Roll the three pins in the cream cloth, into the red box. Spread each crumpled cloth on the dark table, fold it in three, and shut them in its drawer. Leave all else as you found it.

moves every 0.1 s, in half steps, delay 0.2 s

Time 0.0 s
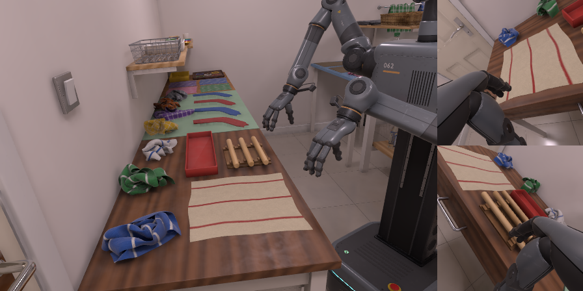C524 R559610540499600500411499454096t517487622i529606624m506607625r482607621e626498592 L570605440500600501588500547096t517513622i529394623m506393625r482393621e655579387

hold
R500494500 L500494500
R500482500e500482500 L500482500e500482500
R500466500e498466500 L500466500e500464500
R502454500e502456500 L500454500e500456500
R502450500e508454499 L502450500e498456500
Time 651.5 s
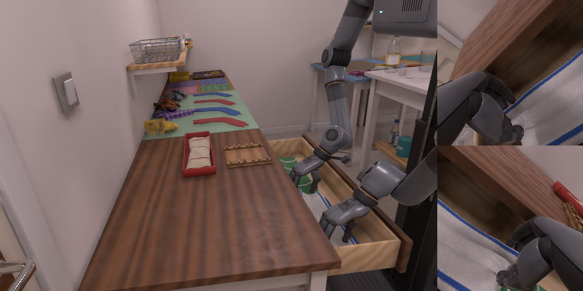C524 R567651473497600499400497493038t517519623i526574624m506574625r485574621e613545541 L571651410498600491600503507039t517481623i526426624m506426625r485426621e605534360

R502472500500500506500 L500472500500500508500
R504474500500500506500 L502472500502500506500e497488488
R504472500500500506500 L504472500502500506500m500498499
R504472500500500506500 L506472500502500506500m500499499
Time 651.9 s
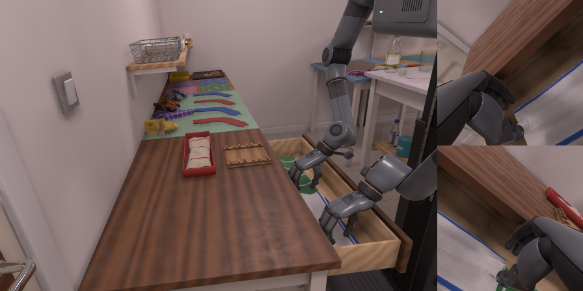C524 R567644473492600499401492493038t517519623i526574624m506574625r485574621e614544544 L572645410492599491599509507038t517481623i526426624m506427625r485426621e605532357

R506472500500500506500 L506472500502502506500m500501500
R508472500500500506500 L506472498502500506500t500499500m500501500
R508472500500500506500e499490516 L508472500502500504500
R506472500 L508472500502500504500
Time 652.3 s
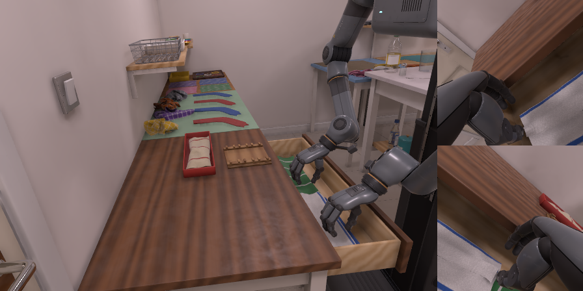C524 R568638473487599499401487493038t517519623i526574624m506574625r485574621e616542547 L573638410487599492599513507039t517481623i526426624m506425624r485426621e606529354

R506472500500500504500 L508472500504500504500
R508472500498500504500 L508474500504500504500e499486488
R508474502500500504500 L508474500502502504500
R508476500500500504500 L508474500502502504500
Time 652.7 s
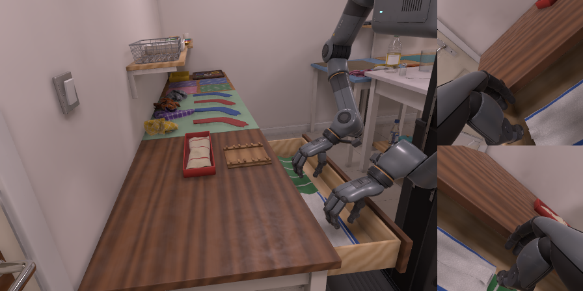C524 R569633473484599499401484493038t517519623i526574624m506574625r485574621e616541550 L574633411484599494598516507038t517480623i526426624m506426624r485426621e607527350

R508476500500500504500 L508476500504500504500
R508478500 L508478500
R508480500500500502500 L508480500502500502500
R508482500 L508482500502500502500
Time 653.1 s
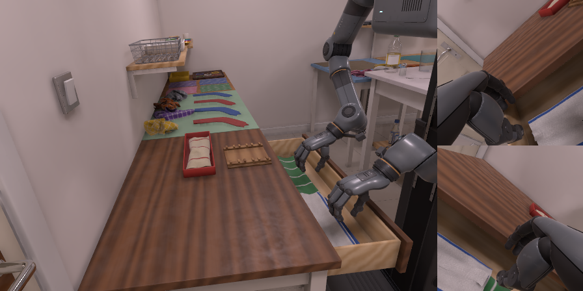C524 R571627474481598498402481493038t517519623i526574624m506574625r485574621e618539553 L576627411481598496598519507038t517480623i526426624m506426624r485426621e607524348

R506484502500500502500 L506486500502500502500
L504490500
hold
R500500498
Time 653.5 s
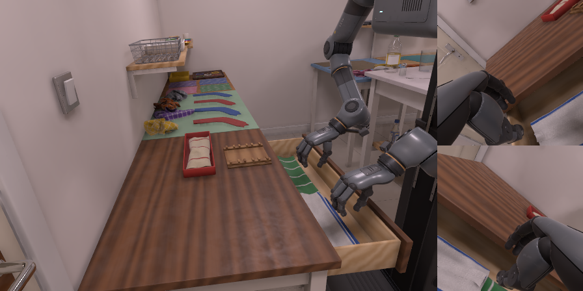C524 R573623474480598498402480493038t517519623i526574624m506574625r485574621e619538554 L577623411479598498598521507038t517480623i526426624m506426624r485426621e608522346

hold
hold
hold
Lt504498501i500496501m500499501
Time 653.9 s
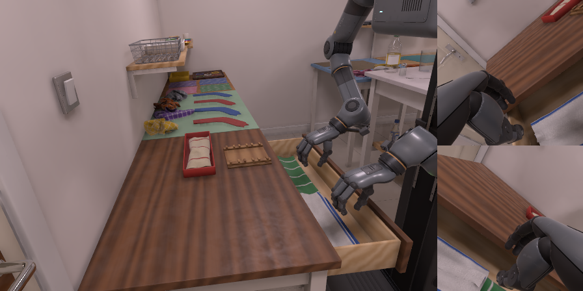C524 R573622474479598498402479493038t517519623i526574624m506574625r485574621e619538554 L578622411479598498598521507038t517480623i526426624m506426624r485426621e608522346

Lt529484498i502480500m500489502r500495501
Lt548464486i504460493m500466503r498480501
Lt546446469i506445477m500437488r496459496
Lt518439458i505455475m500439477r495447483
Lt491450464i503477484m500466481r496459481
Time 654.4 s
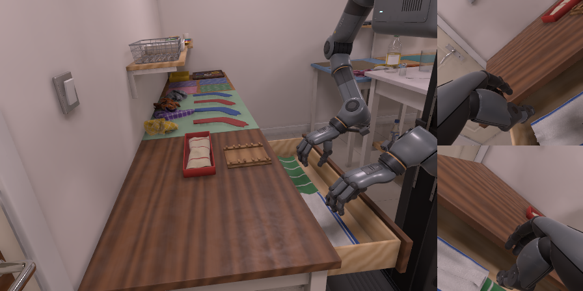C524 R573622474479598498402479493038t517519623i526574624m506574625r485574621e619538554 L578622411479598498598521507042t558457617i529394622m506401628r484412623e608522346

Lt484472480i501493493
Lt493493496i500502502m500499500
Lt497506506i497522517m500517510r501507505
Lt494520511i494554527m500569514r504545517
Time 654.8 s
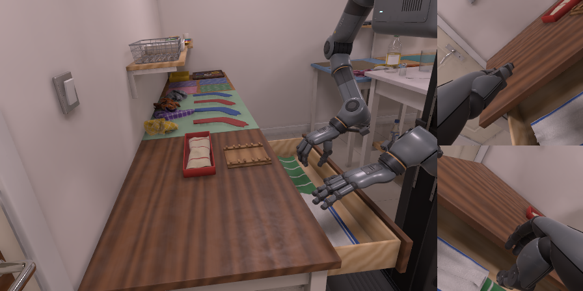C524 R573622474479598498402479493038t517519623i526574624m506574625r485574621e619538554 L578622411479598498598521507025t562399575i533361601m506354608r479363604e608522346

Lt483532511i492575520m500595481r508585497
Lt472542503i494564506m500574456r507582459
Lt470538495i497536497m500531457r503546452
Lt482522494i499513497r500512471
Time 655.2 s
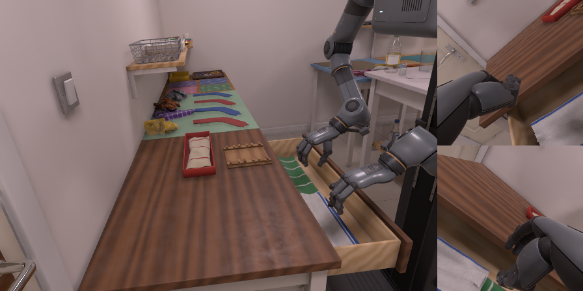C524 R573622474479598498402479493038t517519623i526574624m506574625r485574621e619538554 L578622411479598498598521507000t550424587i526425629m506441607r486434613e608522346

Lt489511494i500502500m500501494r500502492
Lt491503496i500501500m500500498r500500494
Rt505502501i500504501m500501500 Lt497501498i500504499m500500499
Rt528515499i502521500m500513503r500505501 Lt499501498
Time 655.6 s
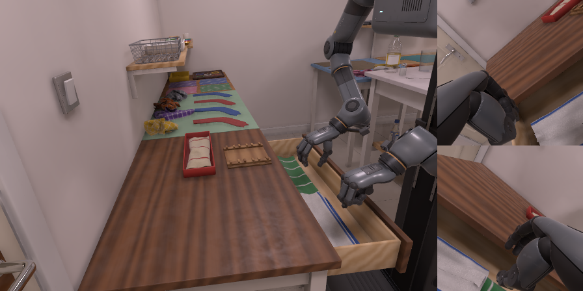C524 R573622474479598498402479493038t517519623i526574624m506574625r485574621e619538554 L578622411479598498598521507000t528454584i524449625m506456576r487461572e608522346

Rt548536487i505545491m500540501r498524501 Lt499500498
Rt546554469i506553480m500556492r496544494
Rt520562457i505541478m500556479r495555480 Lt499499499
Rt494549464i503523482m500533482r496542477
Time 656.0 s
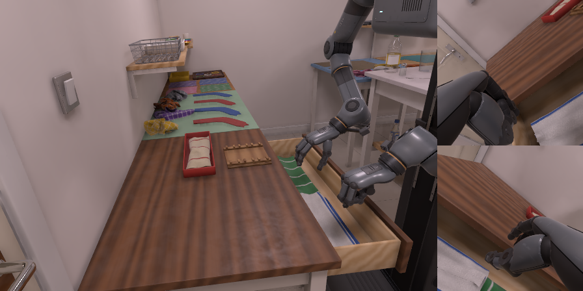C524 R573622474479598498402479493047t558542618i529608621m506602628r484591623e619538554 L578622411479598498598521507000t525456581i524452624m506456575r487460567e608522346

Rt484528480i501511489
Rt493507496i500501499m500502498r499508493
Rt495494505i497478518m500478513r501494506
Rt492480511i494446529m500432513r505454521
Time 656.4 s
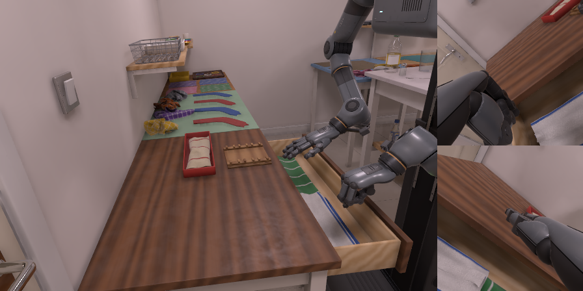C524 R573622474479598498402479493027t563600576i533641599m506646609r478641600e619538554 L578622411479598498598521507000t524456581i524452624m506456575r487460567e608522346

Rt482467510i492425522m500407480r508412502
Rt471458502i493431506m500429454r507414463
Rt471464495m500469457r503450452
Rt482480495
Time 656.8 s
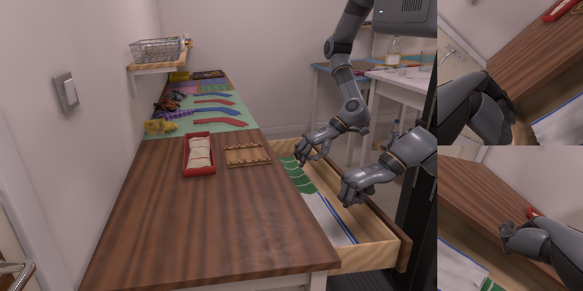C524 R573622474479598498402479493000t549575587i526576629m506558607r485569613e619538554 L578622411479598498598521507000t524456580i524452624m506456575r487460567e608522346

Rt490491496i500497499m500499494
Rt490495495m500500498r500500494
R500508500t490497494i500506502 L500508500
R498522498500500498500t490496496i500505502r500501496 L498522502496500498500
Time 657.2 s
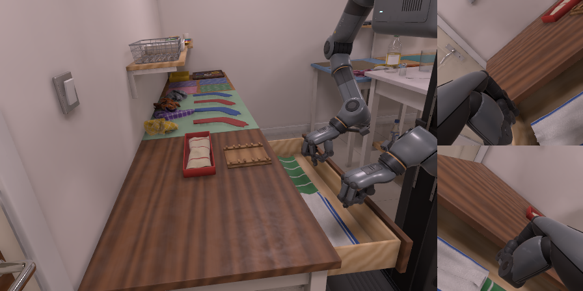C524 R573622474479598498402479493000t535548586i523539620m506544576r487540571e619538554 L578622411479598498598521507000t524456580i524452624m506456575r487460567e608522346

R496536494500500496500t491497495i501508504 L498534502494500496500e491520520
R494542494500500496500t491496496i501510505 L496542502494500494500e491522524
R496546494500500496500t491496495 L494546502494500494500e495526526
R496548494500500496500t491496496i501510504 L496550502494498496500e497528528
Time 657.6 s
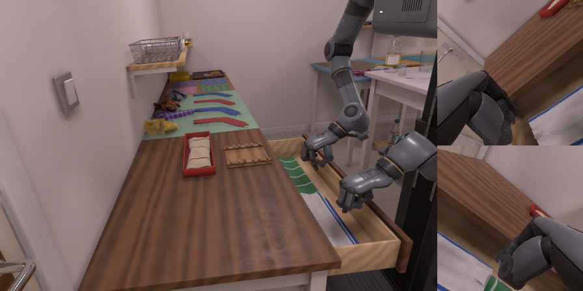C524 R573628473481598498402481493000t535546586i523536619m506544575r487541567e619540552 L577628411481598496598519507000t524456580i524452624m506456575r487460567e608524348

R496550494500500496500t491496495i501511505 L496552502494498498500
R494552494t491496496i501511505e487514469 L496554502496500498500
R494552494500498498500t496499497i500504502 L496554500498500498500
R494550496t498500499i500501501 L496552500
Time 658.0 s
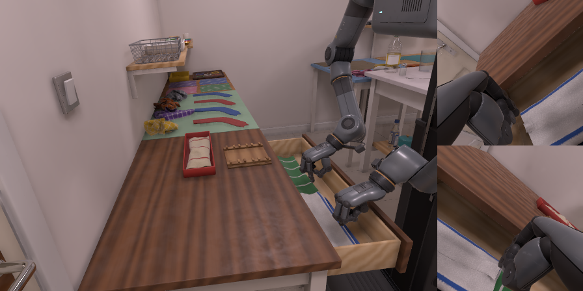C524 R572639472484599498402484494000t528542582i523544622m506544575r487541567e618543547 L576639411484598491598517507000t524456580i524452624m506456575r487460567e607530354

R496548496i500501500 L494550500
R496544496t499501499i500501500 L494548500
R496540498 L496544502e501520532
R494534498 L496538502
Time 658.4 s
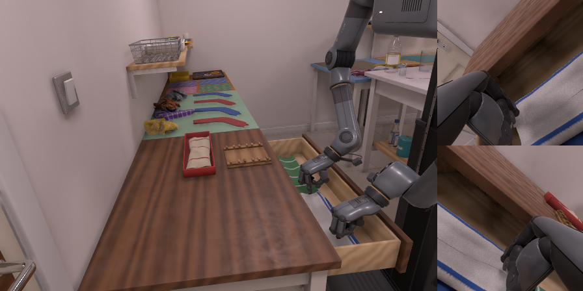C524 R570650471484599498402484493000t525542581i523546623m506544575r487541567e616546539 L575650411485598491598516507000t524456580i524452624m506456575r487460567e608536361

R496524498i500502501 L496526500
Rt500502499 L500512500
hold
Rt499502499i500499500
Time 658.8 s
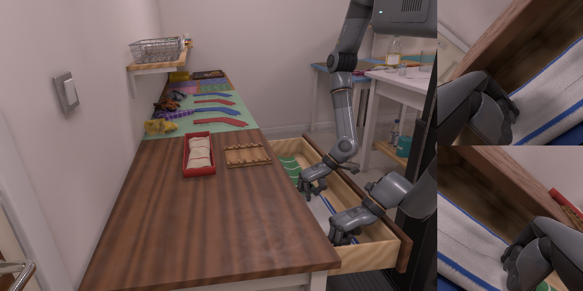C524 R569656470484599498402484493000t525542581i523547624m506544575r487541567e615549533 L574657411485598491598516507000t524456580i524452624m506456575r487460567e609540367

R500500502i500499500
hold
hold
hold
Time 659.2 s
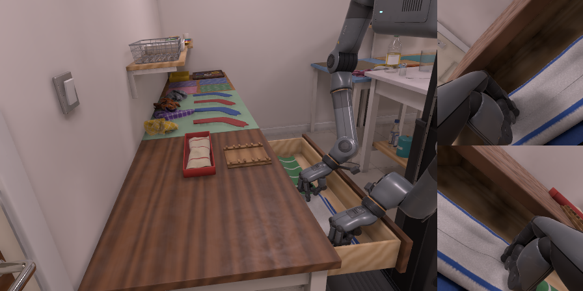C524 R569656470484599498402484493000t524544580i524548624m506544575r487541567e615549533 L574657411485598491599516507000t524456580i524452624m506456575r487460567e609541367

R500502500
L500500500
hold
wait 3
R500502500 L500504500
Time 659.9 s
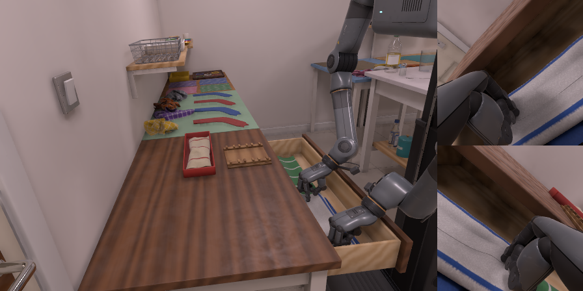C524 R569656470484599498402484493000t524544580i524548624m506544575r487541567e615549533 L574657411485598491599516507000t524456580i524452624m506456575r487460567e609540367

R500506500 L500506500
R498508498 L502508500
R498506498502500498500 L500506500498500500500
R498504500 L500504500
R498504500500500500500
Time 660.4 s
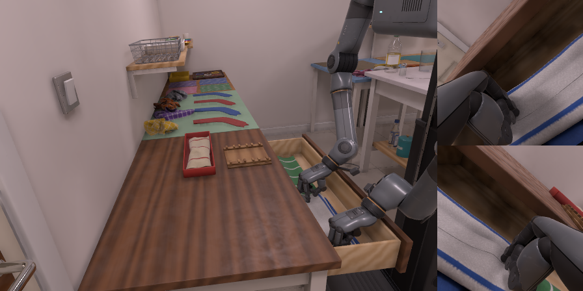C524 R569657470484599498402484493000t524544580i524547624m506544575r487541567e615549532 L574658411485598491598516507000t524456580i524452624m506456575r487460567e610541368

R498502500500502502500 L498502498i500502499
R496500500500500502500 L496502500500500502500
R494502500500500504500 L494502500500500504500
R492502500500500506500 L492500500500500506500i500499500
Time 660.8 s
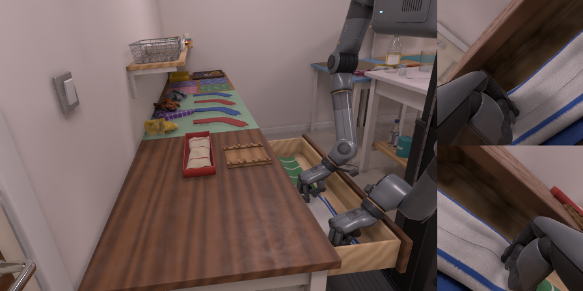C524 R569658470484599499402484493000t524544580i523547624m506544575r487541567e615549531 L574659411485598490599516507000t524456580i524452624m506456575r487460567e610541368

R492500500 L490500500500500506500i500499500
R492500500500500504500 L490500500500500506500
R492502500500500506500 L492500500
R492500500500500506500i500499500 L492500500500500504500
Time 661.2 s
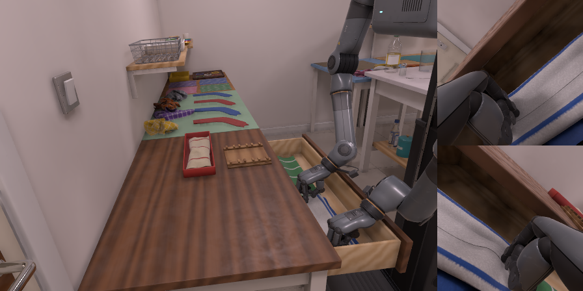C524 R567658470481598499402481493000t524544580i523547624m506544575r487541567e615549530 L572659411481598490598519507000t524457581i523453624m506456575r487460567e610542370

R494500500
hold
hold
hold
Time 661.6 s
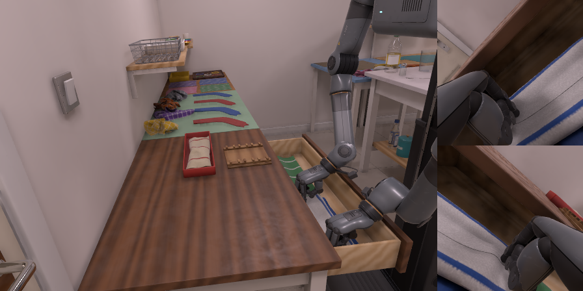C524 R566658470478598499403478493000t524544580i523547624m506544575r487541567e615550528 L571659411479597490597522507000t524457581i523453624m506456575r487460567e610543371

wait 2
R500488500500500498500 L500488498
R500474500 L500476498500500498500
R500468500500500496500e495490532 L498468498500500494500
R502466500500500494500 L500466502500500492500i500499501
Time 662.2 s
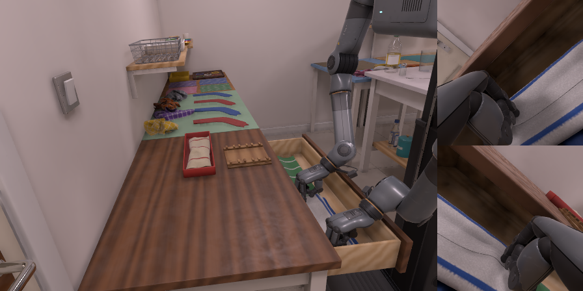C524 R565656470479598499403479493000t524544580i523547624m506544575r487541567e615549529 L571657411479597490597522507000t524457581i523453624m506456575r487460567e610542370

R506466500500500492500 L506466500500500492500e485476471
R514468501500500492500 L514466501500500492500i500501500
R522470503500500492500 L520468501500500492500
R528472503500500492500 L524470503500500492500
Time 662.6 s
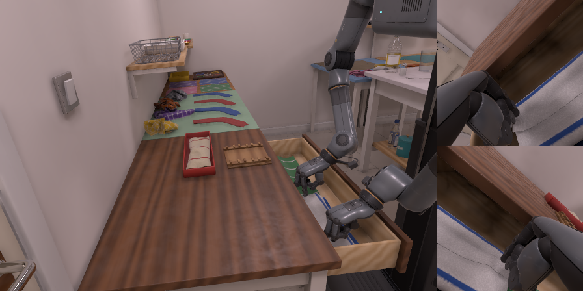C524 R567649470484599499402484493000t524544580i523547624m506544575r487541567e614547537 L572650411484598490598516507000t524456580i524452624m506456575r487460567e607537363

R528476501500500492500 L526476501500500492500i500501500
R526482501500500492500 L524482501500500492500
L516490501
R504498500
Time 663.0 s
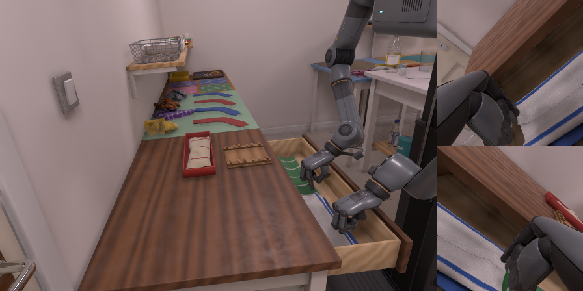C524 R573643470490599499401490493000t524544580i523547624m506544575r487541567e617545542 L577644411490599490599510507000t524456580i524452624m506456575r487460567e607533358

hold
hold
hold
Lt499500508i501492503m500500504r500500501
Lt498508528i502477505m500499520r500501513
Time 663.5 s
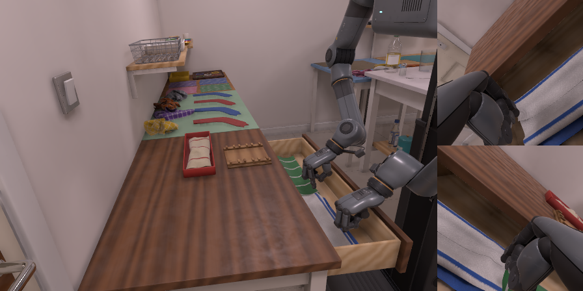C524 R574643470491600499401491493000t524544580i523547624m506544575r487541567e618545544 L579644411492599490599509507000t524456580i523453624m506456575r487460567e608533356

Lt495532541i504457503m500478540r500492536
Lt495550532i505453497m500445542r497456551
Lt496547513m500447526r495439539
Lt498527500i502482496m500465507r496450515
